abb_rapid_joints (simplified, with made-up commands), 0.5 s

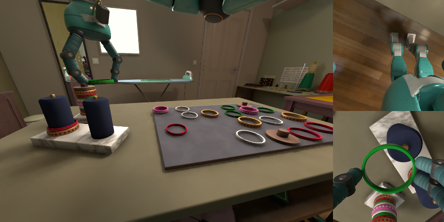R joints 105 44 -62 84 -87 101 134, 533 -77 175, -1 2 -100, -32 95 2, 63, tips 0 -41 146, 12 39 147, -12 39 147. L joints 106 68 -37 124 -57 115 1, 328 179 304, 0 0 -100, 0 -100 0, 126, tips 0 75 145, 12 -74 147, -12 -74 147. Torso joints 434. Base. Head -34 20. Camera 181 -52 191, 78 -53 -34, -56 -83 0
T_ROB_R: MoveAbsJ [105.2,44.3,-61.6,84.1,-87.2,101.4,134.4], v10, fine, tool0;
T_ROB_R: g_MoveTo 62.6;
T_ROB_R: Set_thumb [0.0,-40.6,145.7];
T_ROB_R: Set_index [11.5,39.2,146.7];
T_ROB_R: Set_middle [-11.5,39.1,146.9];
T_ROB_L: MoveAbsJ [105.6,68.4,-36.6,124.2,-56.7,115.4,0.5], v10, fine, tool0;
T_ROB_L: g_MoveTo 126.1;
T_ROB_L: Set_thumb [0.0,75.1,145.4];
T_ROB_L: Set_index [11.5,-74.0,146.6];
T_ROB_L: Set_middle [-11.5,-74.0,146.6];
Set_torso [434.3];
Set_base [0.0,0.0,0.0];
Set_head [-34.1,20.1];

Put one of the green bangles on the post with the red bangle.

T_ROB_R: MoveAbsJ [112.3,23.3,-65.5,53.2,-91.2,98.3,128.9], v300, fine, tool0;
T_ROB_R: g_MoveTo 59.3;
T_ROB_R: Set_thumb [0.0,-38.4,145.6];
T_ROB_R: Set_index [11.5,38.1,146.7];
T_ROB_R: Set_middle [-11.5,38.1,146.9];
T_ROB_L: MoveAbsJ [105.7,68.4,-36.6,124.2,-56.7,115.3,0.6], v10, fine, tool0;
Set_head [-33.9,20.0];
